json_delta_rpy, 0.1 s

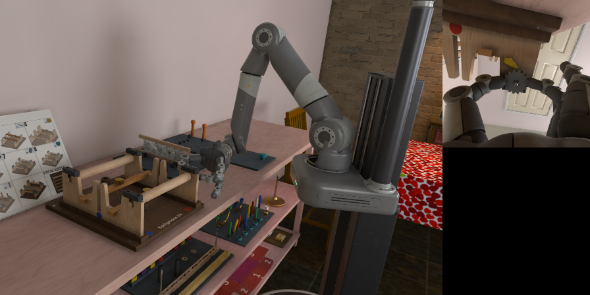R 498 91 110, 47 87 -17, -88 45 -13, 41, tips 0 -33 158, 30 95 176, 0 31 160, -30 95 176. Base. Camera 374 1137 543, 4 -95 -30, -99 -6 9

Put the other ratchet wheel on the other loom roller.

{"arm": {"position": {"x": 0.9, "y": 1.2, "z": 0.0}, "grip": 0.17}}
